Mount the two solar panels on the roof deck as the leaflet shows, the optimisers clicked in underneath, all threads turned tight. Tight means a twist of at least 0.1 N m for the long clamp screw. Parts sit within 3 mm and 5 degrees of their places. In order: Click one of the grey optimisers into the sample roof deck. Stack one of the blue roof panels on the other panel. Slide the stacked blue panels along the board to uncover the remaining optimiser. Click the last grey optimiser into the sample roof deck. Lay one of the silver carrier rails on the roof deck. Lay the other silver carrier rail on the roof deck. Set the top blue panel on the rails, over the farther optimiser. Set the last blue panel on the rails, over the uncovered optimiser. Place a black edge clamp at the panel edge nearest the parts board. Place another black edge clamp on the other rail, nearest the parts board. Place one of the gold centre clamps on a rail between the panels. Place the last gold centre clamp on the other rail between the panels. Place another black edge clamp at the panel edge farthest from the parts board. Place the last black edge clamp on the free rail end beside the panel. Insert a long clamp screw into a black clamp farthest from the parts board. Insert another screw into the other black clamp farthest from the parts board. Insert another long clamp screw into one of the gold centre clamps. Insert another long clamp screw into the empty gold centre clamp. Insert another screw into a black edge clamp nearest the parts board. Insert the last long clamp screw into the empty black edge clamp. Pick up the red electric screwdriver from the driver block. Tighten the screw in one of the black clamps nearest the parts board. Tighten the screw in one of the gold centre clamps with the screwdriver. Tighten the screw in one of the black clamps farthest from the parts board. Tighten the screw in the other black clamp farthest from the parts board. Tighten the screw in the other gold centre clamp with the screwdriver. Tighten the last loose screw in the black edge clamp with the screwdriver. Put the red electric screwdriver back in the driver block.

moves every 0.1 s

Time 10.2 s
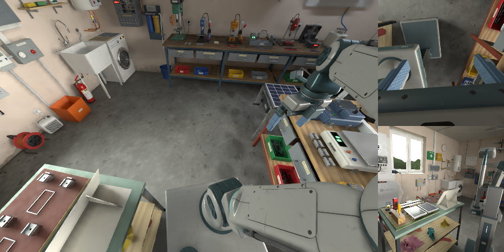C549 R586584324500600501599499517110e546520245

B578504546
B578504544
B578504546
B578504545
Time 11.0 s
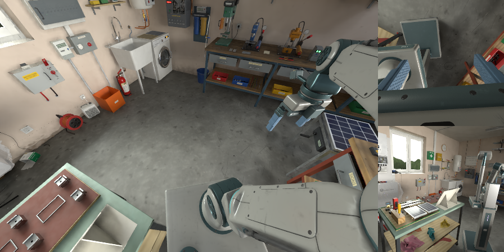C549 R586584324500600501599499517110e546520245

B574503543
B573503543
B572503542
B570503542
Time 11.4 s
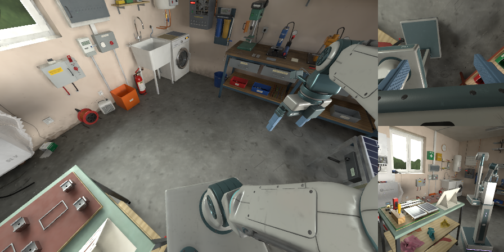C549 R586584324500600501599499517110e546520245

B568503540
B566503538
B565503537
B563503536
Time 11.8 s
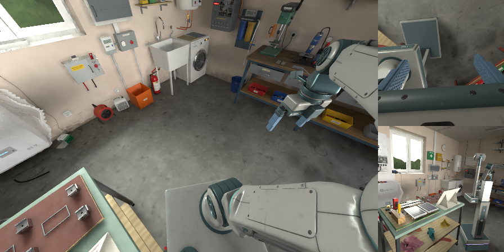C549 R586584324500600501599499517110e546520245

B561502534
B558502532
B556502531
B554502530
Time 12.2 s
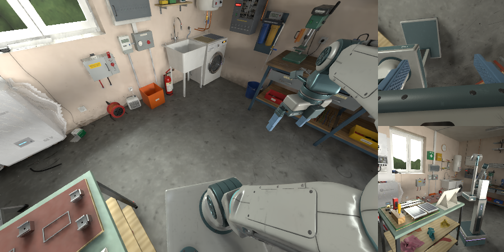C549 R586584323500600501599499517110e545520248

B551501527
B548501525
B545501525
B543501525
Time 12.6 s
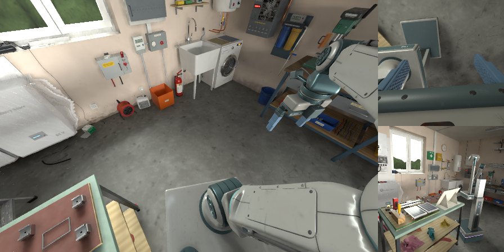C549 R586584324500600501599499517110e546520245

B540501522
B537501520
B533500518
R501500499 B530500516
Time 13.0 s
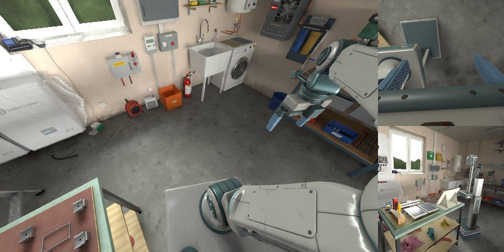C549 R586584323500600501599499517110e546520245

B527500514
B524500514
B521500512
B518500511
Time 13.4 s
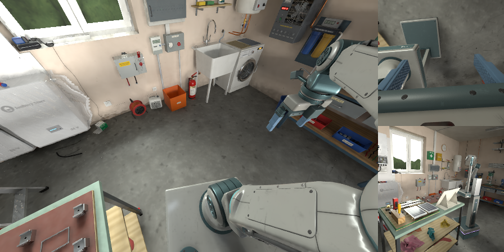C549 R587584323500600501599499517110e546520245

B514500509
B510500507
B507500506
hold
